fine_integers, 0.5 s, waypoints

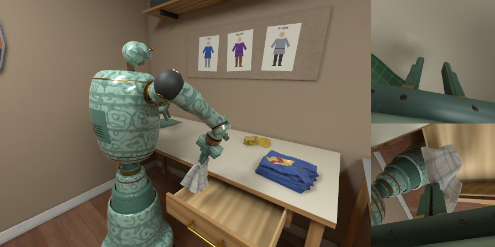R 106 -457 914, 0 42 -91, -2 -91 -42, 2. L 480 158 940, 34 -16 -93, -91 -31 -28, 34. Base. Camera -503 -886 1320, 72 63 -29, 65 -76 -1
10577,-45682,91403,-27134,272,45,209,48026,15847,94036,-24202,18003,-5749,3388,0,0,0

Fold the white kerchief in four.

10576,-45680,91408,-27131,275,45,499,48050,15862,94022,-24206,18004,-5748,3388,19,13,0
